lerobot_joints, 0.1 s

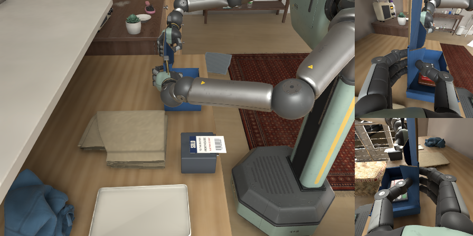R joints 45 45 -44 77 -56 37 120, 630 -122 164, 16 96 -25, 99 -16 2, 11, tips 0 -11 140, 23 16 144, 0 17 144, -23 17 144. L joints 61 43 -73 79 -33 41 135, 638 64 164, 9 -97 -24, -100 -8 -2, 11, tips 0 12 140, 23 -16 145, 0 -17 145, -23 -18 145. Torso joints 732. Base. Camera 621 1012 721, -2 -77 -64, -100 3 -1
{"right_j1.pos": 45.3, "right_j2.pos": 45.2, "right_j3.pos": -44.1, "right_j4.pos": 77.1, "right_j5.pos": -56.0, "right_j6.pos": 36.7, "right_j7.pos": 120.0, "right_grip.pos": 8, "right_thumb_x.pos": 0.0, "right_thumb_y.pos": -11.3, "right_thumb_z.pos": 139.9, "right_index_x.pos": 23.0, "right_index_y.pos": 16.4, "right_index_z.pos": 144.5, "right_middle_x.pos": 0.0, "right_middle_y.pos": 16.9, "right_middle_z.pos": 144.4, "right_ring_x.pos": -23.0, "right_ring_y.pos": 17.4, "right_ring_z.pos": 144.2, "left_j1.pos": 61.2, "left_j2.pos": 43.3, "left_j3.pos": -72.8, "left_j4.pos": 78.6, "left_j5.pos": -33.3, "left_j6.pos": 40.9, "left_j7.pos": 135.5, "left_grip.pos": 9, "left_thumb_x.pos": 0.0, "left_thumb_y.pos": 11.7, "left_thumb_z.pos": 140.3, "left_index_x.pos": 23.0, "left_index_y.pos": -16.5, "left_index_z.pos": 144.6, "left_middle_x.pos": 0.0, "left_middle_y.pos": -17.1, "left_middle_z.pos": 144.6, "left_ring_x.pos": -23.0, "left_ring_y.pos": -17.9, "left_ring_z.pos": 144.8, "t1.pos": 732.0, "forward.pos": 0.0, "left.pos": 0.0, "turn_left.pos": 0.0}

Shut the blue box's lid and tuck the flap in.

{"right_j1.pos": 44.7, "right_j2.pos": 44.5, "right_j3.pos": -43.4, "right_j4.pos": 77.9, "right_j5.pos": -54.9, "right_j6.pos": 35.2, "right_j7.pos": 121.1, "right_grip.pos": 0, "right_thumb_x.pos": 0.0, "right_thumb_y.pos": -6.0, "right_thumb_z.pos": 137.0, "right_index_x.pos": 23.0, "right_index_y.pos": 11.4, "right_index_z.pos": 142.5, "right_middle_x.pos": 0.0, "right_middle_y.pos": 11.9, "right_middle_z.pos": 142.4, "right_ring_x.pos": -23.0, "right_ring_y.pos": 12.4, "right_ring_z.pos": 142.2, "left_j1.pos": 60.8, "left_j2.pos": 43.0, "left_j3.pos": -72.7, "left_j4.pos": 79.4, "left_j5.pos": -31.9, "left_j6.pos": 39.2, "left_j7.pos": 136.7, "left_grip.pos": 0, "left_thumb_x.pos": 0.0, "left_thumb_y.pos": 1.2, "left_thumb_z.pos": 136.5, "left_index_x.pos": 23.0, "left_index_y.pos": -6.5, "left_index_z.pos": 141.6, "left_middle_x.pos": 0.0, "left_middle_y.pos": -6.1, "left_middle_z.pos": 141.6, "left_ring_x.pos": -23.0, "left_ring_y.pos": -6.9, "left_ring_z.pos": 141.8, "t1.pos": 731.8, "forward.pos": -0.1, "left.pos": -0.1, "turn_left.pos": 0.0}
